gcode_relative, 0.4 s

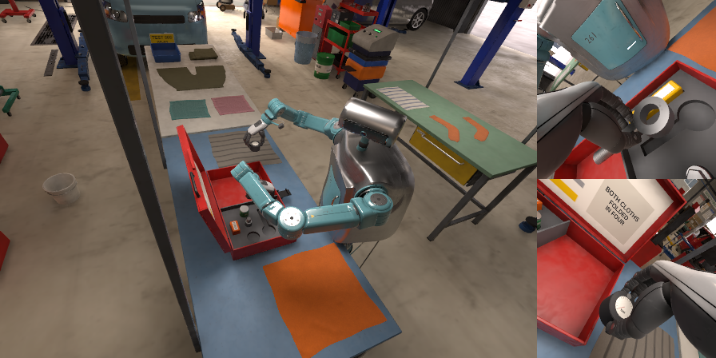R 500 -289 217, 0 0 -100, 97 26 0, 46, tips 16 12 125, 21 73 125, 4 73 125. L 449 39 145, 0 0 -100, 93 38 0, 16, tips 15 -29 124, 22 -59 125, 4 -60 125. Base. Camera 540 824 1030, -9 -72 -68, -100 3 9

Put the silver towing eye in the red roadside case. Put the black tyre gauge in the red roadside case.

T1 G91 G1 X0.0 Y0.0 Z0.0 A0.0 B0.0 C0.0 S31.4
T2 G91 G1 X0.0 Y0.0 Z0.0 A0.0 B0.0 C0.0 S1.3
M100 (base) -9.8 66.0 -1.9
